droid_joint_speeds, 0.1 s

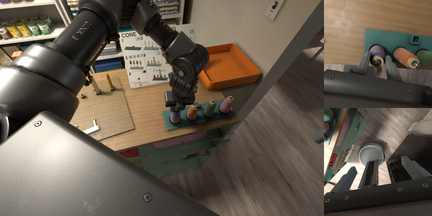R joints 142 36 -106 134 -70 41 -171, 362 -222 1269, 0 0 -100, 0 -100 0, 110. L joints 103 14 -125 114 -64 -9 42, 485 170 981, 16 12 -98, 59 -81 0, 36. Torso joints 838. Base. Head 29 54. Camera 113 35 1524, 51 29 -81, 49 -87 0

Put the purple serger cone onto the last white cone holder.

[0.00, 0.00, 0.00, 0.00, 0.00, 0.00, 0.00, 0.00, 0.00, 0.00, 0.00, 0.00, 0.00, 0.00, 0.00, 1.00, 0.000, 0.000, 0.000, 0.00, 0.00, 0.00]
